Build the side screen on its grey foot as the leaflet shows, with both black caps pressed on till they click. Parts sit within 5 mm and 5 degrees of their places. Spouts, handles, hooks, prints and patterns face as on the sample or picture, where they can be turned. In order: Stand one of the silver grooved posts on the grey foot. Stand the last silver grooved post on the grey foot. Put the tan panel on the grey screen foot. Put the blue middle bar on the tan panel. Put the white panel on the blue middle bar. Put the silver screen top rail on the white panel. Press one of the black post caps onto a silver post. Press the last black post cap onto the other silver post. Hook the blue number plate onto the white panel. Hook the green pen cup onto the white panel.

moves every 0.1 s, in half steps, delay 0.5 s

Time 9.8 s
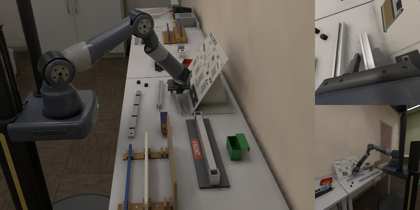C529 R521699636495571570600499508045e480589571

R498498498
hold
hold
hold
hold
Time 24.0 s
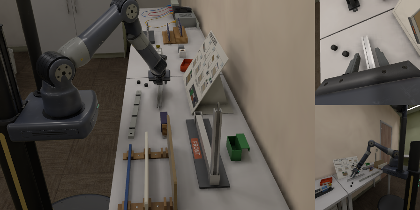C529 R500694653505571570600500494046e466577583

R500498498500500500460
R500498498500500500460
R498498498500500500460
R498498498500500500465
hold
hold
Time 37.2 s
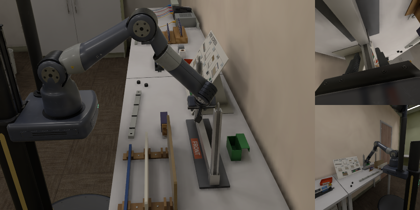C529 R540683561499571570400501498046e486577523

hold
hold
hold
hold
hold
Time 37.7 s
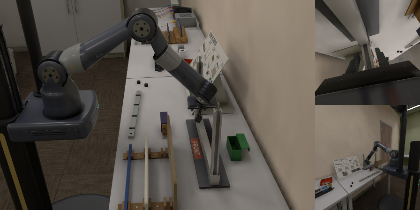C529 R541683561499571570400501498046e486577523

hold
hold
hold
hold
hold
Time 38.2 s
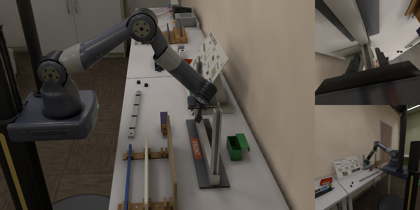C529 R541683561499571570400501498046e486577523

hold
hold
hold
hold
hold
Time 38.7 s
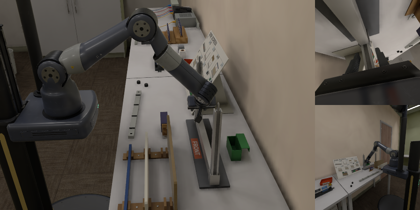C529 R540683561499571570400501498046e486577523

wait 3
R499488488
R499476476
R500464464
R498454454
R493440440496500500500
R483432432490500499500
R474428423484500500500
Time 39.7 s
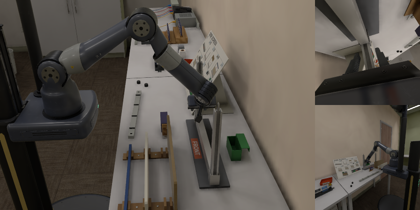C529 R541681559499571570400501498046e486576523

R466430422480500500500
R462432422476500499500
R460432422474500499500
R460432420472500499500
R460432420470500500500
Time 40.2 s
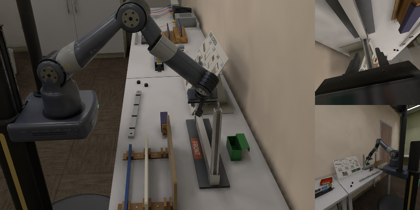C529 R538666544500574567400501498046e480566516

R458430419470500500500
R460432418470498500500
R459432416468500502500
R459436416468500502500
R457438413468500500500
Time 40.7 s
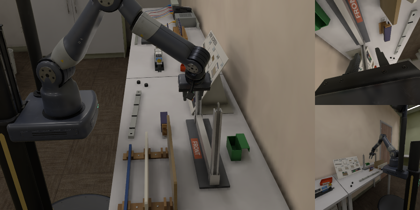C529 R529648522501588548400502498046e464549513

R455444411468500500500
R455460413472500499500
R455480417478500501500
R466502438486500500500
R481518464492500499500
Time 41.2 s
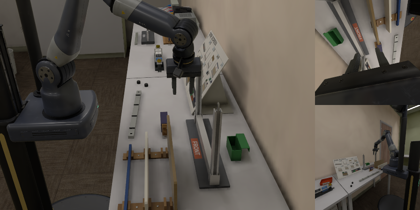C529 R518630500501598521400501498046e447537513

R492516485496498500500
hold
hold
hold
hold
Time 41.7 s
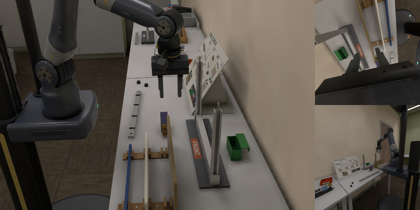C529 R507624480501600501400501498046e437532513

hold
R500500502
hold
R500500500
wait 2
R498516498500500500484
R498536496
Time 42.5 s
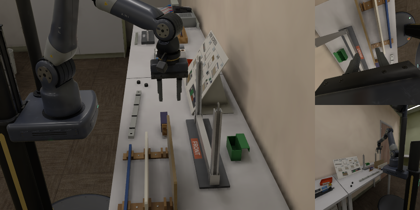C529 R507626479501600500400501498046e437532512

R499562492
R499580490
R499592488
R499596488
R499596488
R501592488
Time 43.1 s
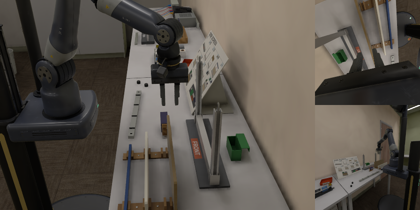C529 R507631478501600500400501498030e438533512

R499580488
R499564490
R497544494
R498530496
R498514498
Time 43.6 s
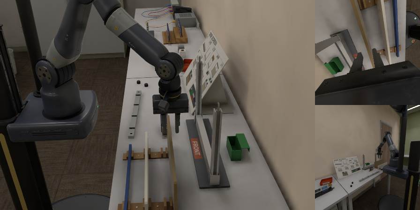C529 R507657475501600500400501497030e450540505

hold
hold
R500498500500500500471
hold
hold
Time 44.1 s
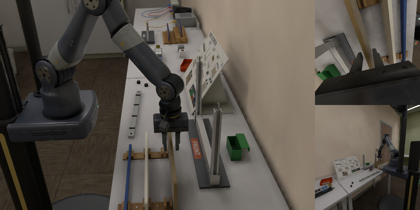C529 R507671473501600500400501498030e458548499

hold
hold
hold
hold
hold
R498482500
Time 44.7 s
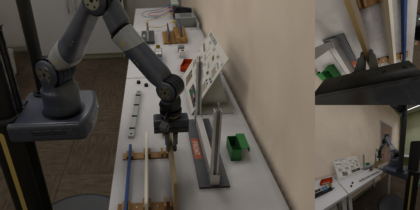C529 R507671473501600500400501498010e458548499

R498462500500502500500
R500442502500506498500
R500432504500512498500
R503428510500526500500
R506432513500540500500
R510434515500550500500
R510432515500554500500
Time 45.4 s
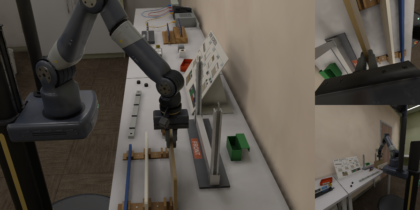C529 R507666473501600500400501499009e456546500

R510432517500554500500
R508434519500554500500
R508436519500554500500
R510436517500554500500
R510436519500554500500
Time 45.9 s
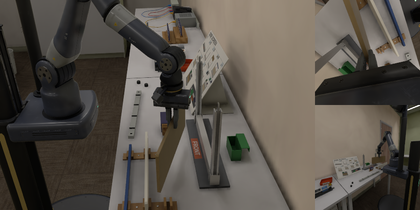C529 R509647476501600500405501533009e448539506

R510434519500556498500
R511432521500556498500
R511430521500554500500
R511430523500554500500
R511426523502554498500
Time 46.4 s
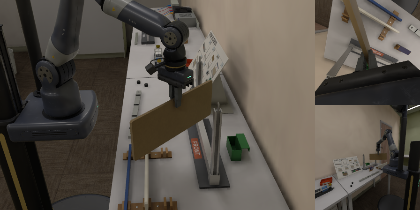C529 R512630481501600500434501575009e442535511

R511420527502554498500
R514416531500554500500
R519414536500556500500
R523418539500554500500
R531428542500554500500
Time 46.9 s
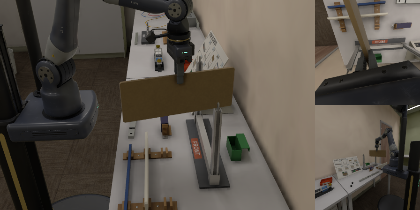C529 R515612487501600499481501598009e438532515

R537444542500554498500
R543462539500556498500
R545480537500556498500
R544496533500554500500
R542502529502554500500
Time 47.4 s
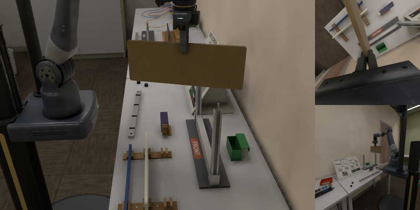C529 R520589496501600499532501595009e438532519

R539508525502556498500
R535510520500556498500
R526512517500554500500
R520514512500552500500
R513514506500546498500
